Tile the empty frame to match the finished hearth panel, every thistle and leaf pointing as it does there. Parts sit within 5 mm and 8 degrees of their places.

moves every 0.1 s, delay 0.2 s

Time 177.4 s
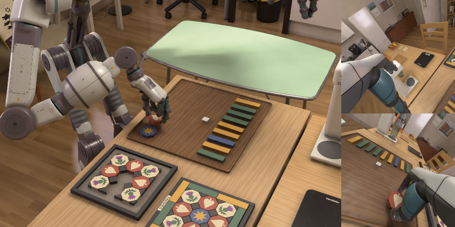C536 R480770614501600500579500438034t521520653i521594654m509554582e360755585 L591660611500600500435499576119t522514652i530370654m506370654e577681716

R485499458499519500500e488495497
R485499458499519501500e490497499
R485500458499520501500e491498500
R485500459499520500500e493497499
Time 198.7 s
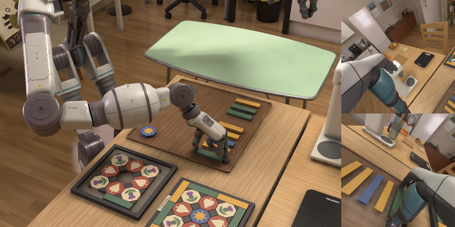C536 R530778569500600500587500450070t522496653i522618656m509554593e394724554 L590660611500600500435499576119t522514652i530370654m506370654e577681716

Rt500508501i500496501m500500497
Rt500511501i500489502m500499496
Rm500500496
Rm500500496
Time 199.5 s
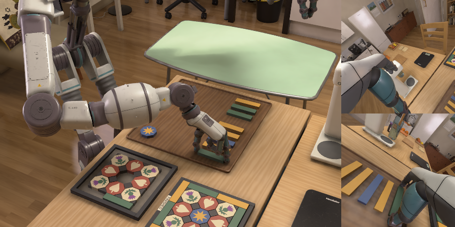C536 R530778569500600500587500450064t522502653i521619655m509554586e394724554 L590660611500600500435499576119t522514652i530370654m506370654e577681716

R481483499m500500496e483489491
R468483499
R457488499500499500500
R452493499m500502498
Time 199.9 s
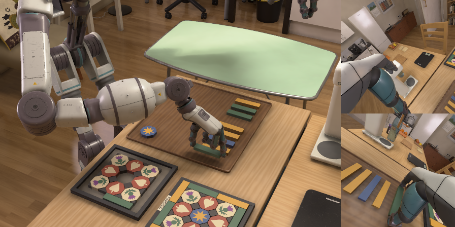C536 R524771569500600500587500450064t522502653i521619655m509554581e391721552 L591660611499600500435499576119t522514652i530370654m506370654e577681716

R449497499
R449499499e450488497
R449500499e449485498
R449500499e449484500
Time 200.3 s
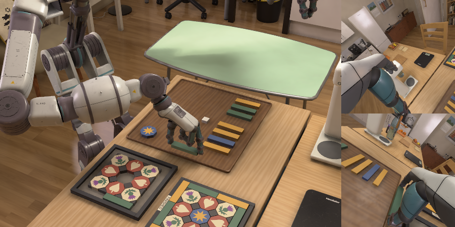C536 R504768569501600500587499451065t522502653i521619655m509556578e371718550 L590660611500600500435500576119t522514652i530370654m506370654e577681716

R449500499e448482502
R449500499501499500500
R449501498
R451503499
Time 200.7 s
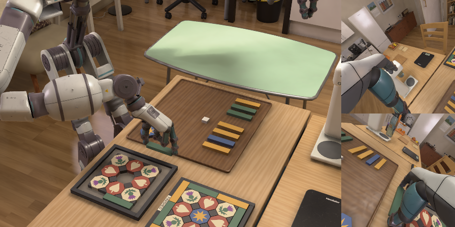C536 R482768569501600500587499451065t522502653i521619655m509556578e349712550 L590660611499600500435500576119t522514652i530370654m506370654e577681716

R459505499
R469507499
R483507500500499501500
R495506499
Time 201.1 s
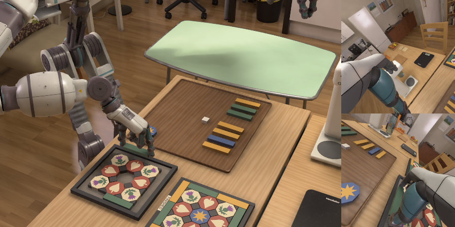C536 R463770568501600500587499452065t522502653i521619655m509556578e328703554 L590660611500600500435500576119t522514652i530370654m506370654e577681716

R501504500
hold
R500500500
hold
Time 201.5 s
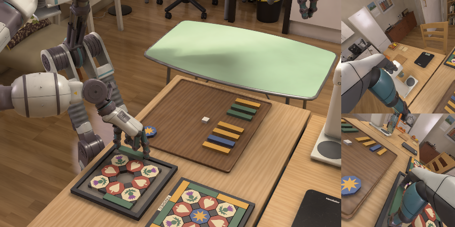C536 R460772568501600500588499452065t522502653i521619655m509556578e324701555 L590660611500600500435499576119t522514652i530370654m506370654e577681716

hold
R499500500500501500500
R498502501
R498503501
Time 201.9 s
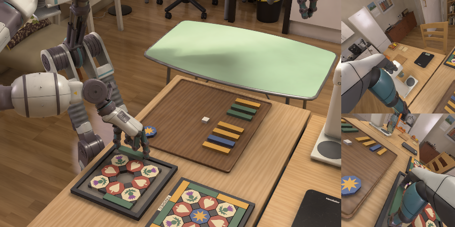C536 R460772568501600500588500452065t522502653i521619655m509556578e324701555 L590660611500600500435500576119t522514652i530370654m506370654e577681716

R499504500
R500507500
R500509500
R500509500
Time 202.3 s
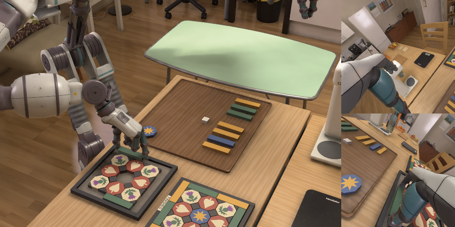C536 R459773568501600500587499451065t522502653i521619655m509556578e324701556 L590660611500600500435500576119t522514652i530370654m506370654e577681716

R500508500
R499506499
R499503499
hold
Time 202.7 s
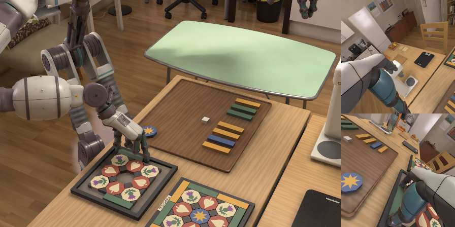C536 R460776569501600500587499452065t523502654i521619655m509556578e324703556 L590660611500600500435500576119t522514652i530370654m506370654e577681716

hold
R499500499502500499500e498494498
R499498499504500498500t498508500i501491501
R499497498508500495500
R499496497512500493500
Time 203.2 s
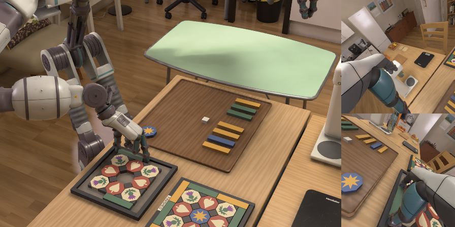C536 R460776569501600502588500452065t522502653i522619655m509556578e324702556 L590660611500600500435499576119t522514652i530370654m506370654e577681716

R497497496515500492500
R498499497515500492500
R498500497512501493500
R499500498508500495500t501509501i499493501
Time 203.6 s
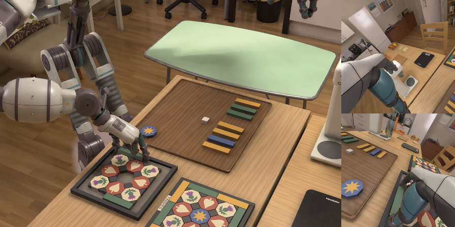C536 R459775568511598519588500452066t521501653i522618655m509556578e319697557 L590660611500600500435500576119t522514652i530370654m506370654e577681716

hold
hold
hold
R500500501
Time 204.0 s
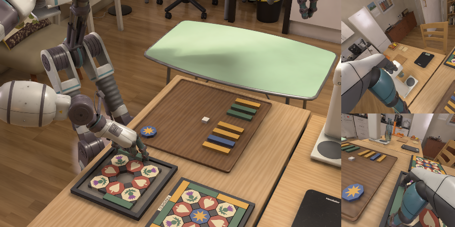C536 R459775568516595528588499452065t521501653i521618655m509556578e316694558 L590660611500600500435499576119t522514652i530370654m506370654e577681716

R501499502
R501500501
hold
R500503500
R500503501
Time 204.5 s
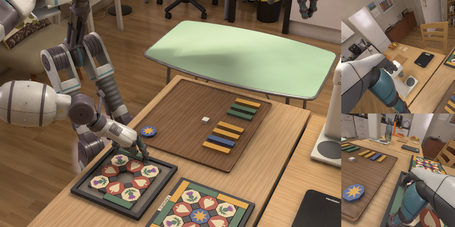C536 R460775568516595528588499452065t521501653i521618655m509556578e316695558 L590660611500600500435499576119t522514652i530370654m506370654e577681716

R500503500
R500502500
hold
hold
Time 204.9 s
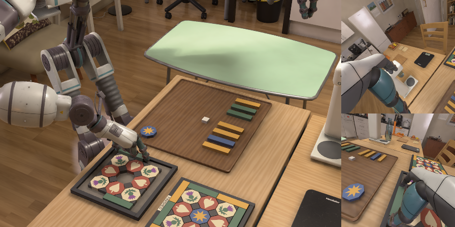C536 R460776569516595528588499452065t521501653i521618655m509556578e316695558 L590660611500600500435499576119t522514652i530370654m506370654e577681716

R500500500
hold
Rt501506501i501494501
Rt500502500i500498500
Rt500499500i500501500
R500500500
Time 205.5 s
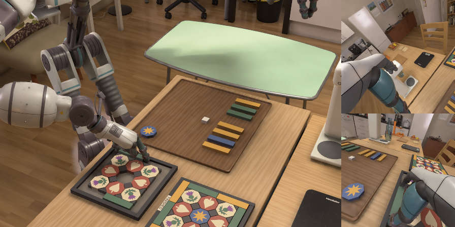C536 R460776569516595528588499452066t521501653i521619655m509556578e316695558 L590660611500600500435499576119t522514652i530370654m506370654e577681716

Rt500499500i500501500
Rt500499500
Rt500497500i500503500
Rt500492500i500506499m500499504
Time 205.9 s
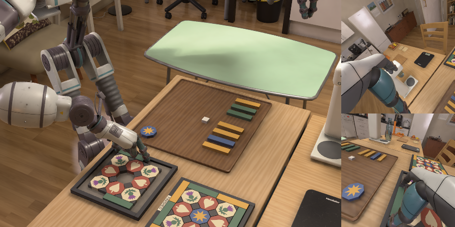C536 R460776569516595528588499452068t521500653i521620655m509556578e316695558 L590660611500600500435499576119t522514652i530370654m506370654e577681716

Rt501491500i501505499m500498509
Rm500498509
Rm500499508
Ri499500500m500500506
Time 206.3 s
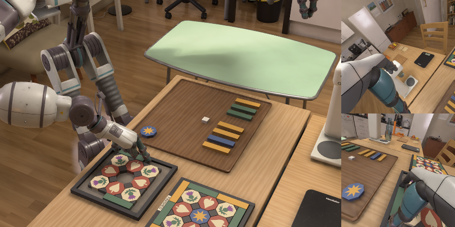C536 R460776569516595528588499452077t521493653i521626654m509555583e316695558 L590660611500600500435499576119t522514652i530370654m506370654e577681716

Rt501496499
Rt501495499
hold
Rt501498499i501498500m500500501
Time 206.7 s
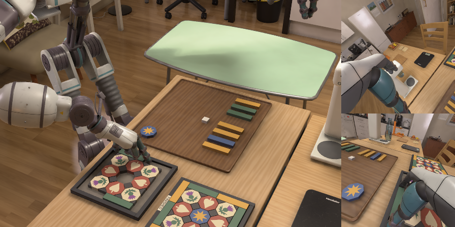C536 R460776568517595528588499452077t521493654i521626654m509554592e316695558 L590660611500600500435499576119t522514652i530370654m506370654e577681716

R499497501t500501500i500496501m499500500
R500494501t500499500i500499501
R504489502i500501500
R511485506
R526487515498500501500m501500500
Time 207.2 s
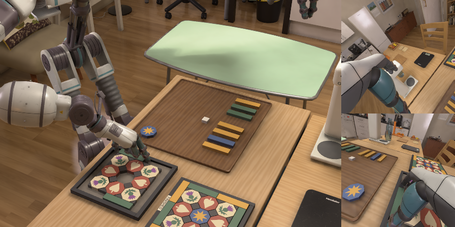C536 R460775569516595528588499452076t521492653i521623655m508554593e316695558 L590660611500600500435499576119t522514652i530370654m506370654e577681716

R540491523496500502500e540528489
R548495528496500503500e551535489
R550497529496500503500e556537492
R550499529496500502500e559537496
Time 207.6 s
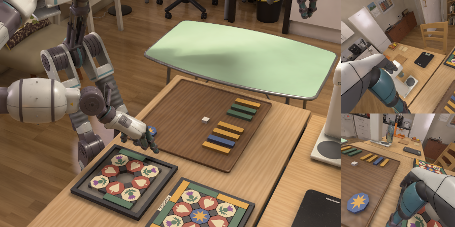C536 R469770574515595526588499452076t521491653i521622655m509554592e325701555 L590660611500600500435500576119t522514652i530370654m506370654e577681716

R549500530496500502500e561534498
R548500530495501502500e563531501
R549499529495501502500e565527503
R549499529496500502500e565523506
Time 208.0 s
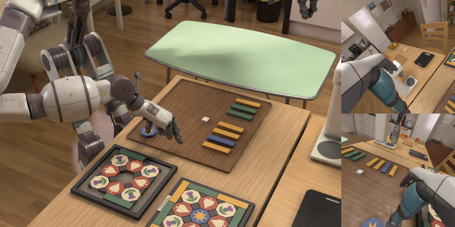C536 R490770586511597521588500452076t521491653i521622655m509554592e350716552 L590660611500600500435499576119t522514652i530370654m506370654e577681716

R549500529496500502500e565520509
R549500529495500502500e565516512
R549500529495500502500e564513515
R548499530496500502500e563509517
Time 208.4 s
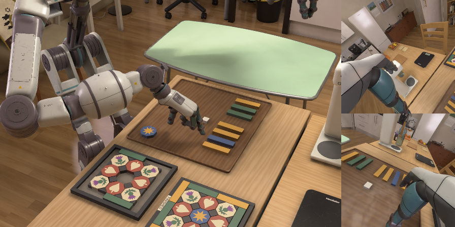C536 R509769597509598516587500451076t521491653i521622655m509554592e378726555 L590660611500600501435499576119t522514652i530370654m506370654e577681716

R548500530496500502500e561507519
R549499529495500501500e560504522
R549500529495500501500e559501524
R548500529496500502500e557498526
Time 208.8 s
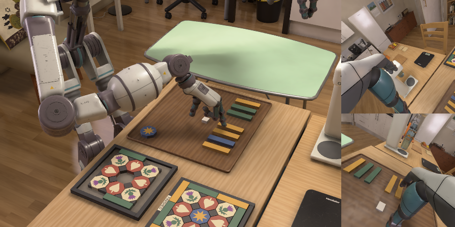C536 R532769611505599509587501451076t521491653i521622655m509554592e406731562 L590660611500600501435499576119t522514652i530370654m506370654e577681716

R546501528496500502500e553497527
R541502524496500501500e545496526
R533503519497500500500e534497522
R519504511e518498513
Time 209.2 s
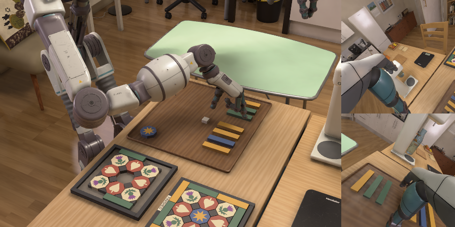C536 R553770623501600503587501451076t521491653i521622655m509554592e431730573 L590660611500600500435499576119t522514652i530370654m506370654e577681716

R506506504e505501506
R500504499
hold
R500501500500500500500
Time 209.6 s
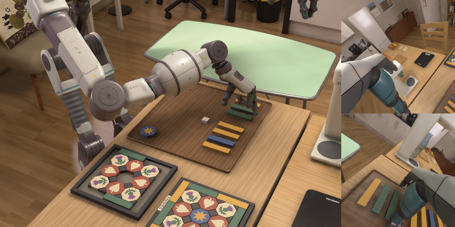C536 R562771628500600500587500451076t521491653i521622655m509554592e441729579 L591660611500600500435499576119t522514652i530370654m506370654e577681716

R500500500
R500501500
R500506500
R500512501
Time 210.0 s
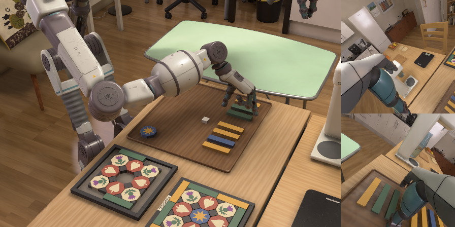C536 R562772628501600500587500451076t521491653i521622655m509554592e440729579 L590660611500600500435499576119t522514652i530370654m506370654e577681716

R500514501
R500513500499500500500
R500508500
R500503500500500500500
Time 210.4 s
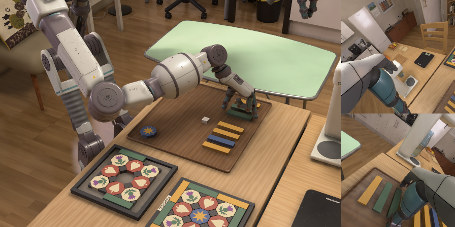C536 R562775628500600500587500451076t521491653i521622655m509554592e440731580 L590660611500600500435499576119t522514652i530370654m506370654e577681716

hold
hold
Rt500502500i500498500
Rt500504500i500497500
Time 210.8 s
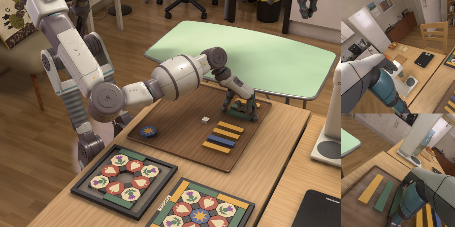C536 R562778628500600500587500451076t521491653i521622655m509554592e439732581 L590660611500600500435500576119t522514652i530370654m506370654e577681716

Rt500504500i500498499
Rt500504499i500507498
Rt500501500i500507498
Rt500504501i500502500m500500499
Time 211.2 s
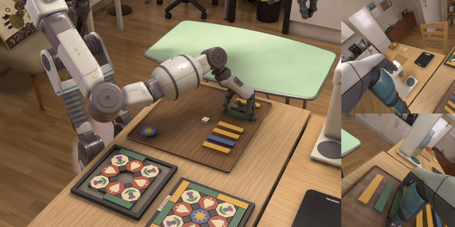C536 R562778628500600500587500451069t521495653i522616657m509554592e439732581 L590660611500600500435499576119t522514652i530370654m506370654e577681716

Rt500507502i500497501m500499496
Rt500508502i500496501
R500499500i500494501m500500496
R500497500m500500496
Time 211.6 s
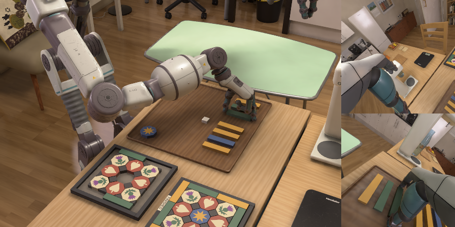C536 R562778628500600500587500451067t521498654i522618656m509554590e439732581 L590660611500600500435499576119t522514652i530370654m506370654e577681716

R499492499500499500500m500500496
R498486497m500500496
R492482490500495500500m500500496e493489483
R483481480500490500500m500500496e480486471
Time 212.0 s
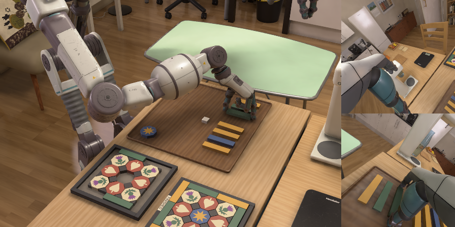C536 R562776628500600500588500452066t521499654i522617656m509554585e439731580 L591660611500600500435499576119t522514652i530370654m506370654e577681716

R475485470500486500500e467485463
R470491464501483500500m500501498e458485462
R468495462501481500500e454483462
R467498462501481501500e453482465
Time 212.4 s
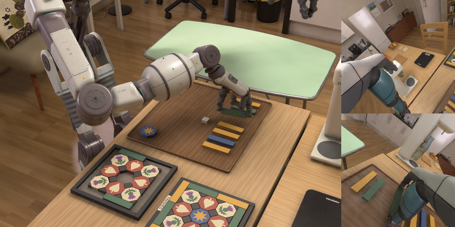C536 R554769619501600499594499466066t521499655i522617656m509554580e432726570 L591660611499600500435500576119t522514652i530370654m506370654e577681716

R467500462501481501500m500501499e454481469
R468500462501481500500e455479472
R468500462501482500500e456477474
R467500462501482500500e459476477
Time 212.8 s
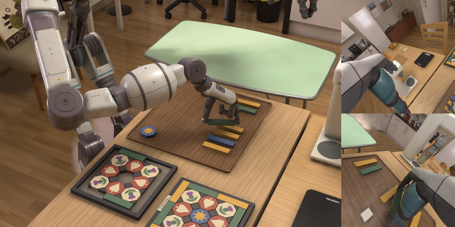C536 R540768603500600499600500493067t521499655i522617656m509555579e412719555 L590660611500600500435500576119t522514652i530370654m506370654e577681716

R467500462501481501500e461475481
R468500462501481501500e464476484
R469499462501482500500e467478487
R468501462501482500500
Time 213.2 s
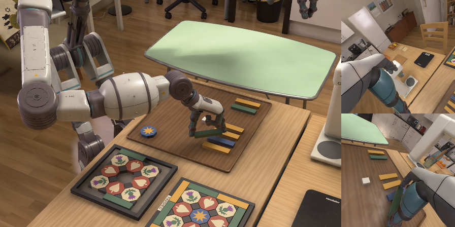C536 R526768587501600499598500520067t521499655i522617656m509555579e394709546 L590660611500600500435500576119t522514652i530370654m506370654e577681716

R468500461500481500500
R467500462500481501500
R468500462501481501500
R468500462501481501500
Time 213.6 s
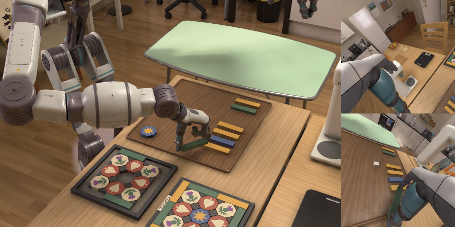C536 R513768571501600499589499546067t521499655i522617656m509555579e380702542 L590660611500600500435500576119t522514652i530370654m506370654e577681716

R468501462501482501500e485494498
R468501463500482501500e488493498
R468500462500481501500e491494498
R468501462500481501500e494496499
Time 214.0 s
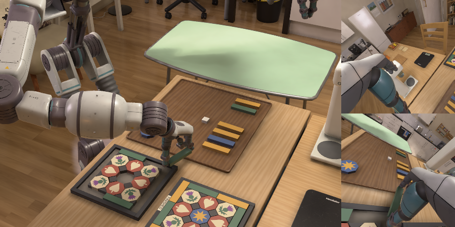C536 R499768555501600500573499568067t521499655i522617656m509555579e372699541 L590660611500600500435500576119t522514652i530370654m506370654e577681716

R471504466500483501500e497497499
R476505471500486501500e500498500
R484506481500490501500e502500500
R493506491e503501500
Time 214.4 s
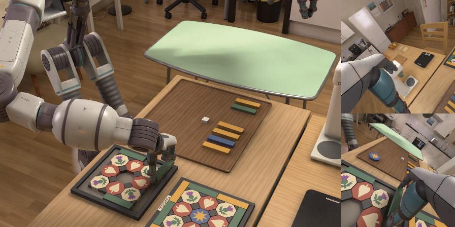C536 R486769541502600500553499585067t521499655i522617656m509555579e368697540 L590660611500600500435500576119t522514652i530370654m506370654e577681716

R498506498e502501500
hold
hold
R500500500
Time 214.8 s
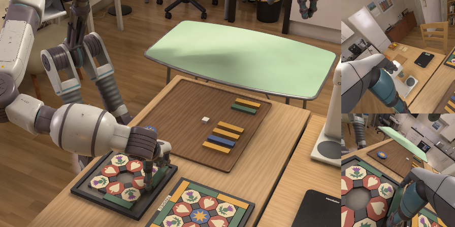C536 R483771537501600500548499588067t521499655i522617656m509555579e369698540 L590660611500600500435499576119t522514652i530370654m506370654e577681716

hold
R500501500
R499501500
R499502500
R499504500
R499506500
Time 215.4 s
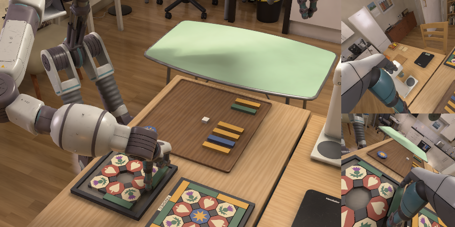C536 R483772537501600500548500588067t521499655i522617656m509555579e369698540 L590660611500600500435499576119t522514652i530370654m506370654e577681716

R500508500
R500508500
R500508500
R500505500
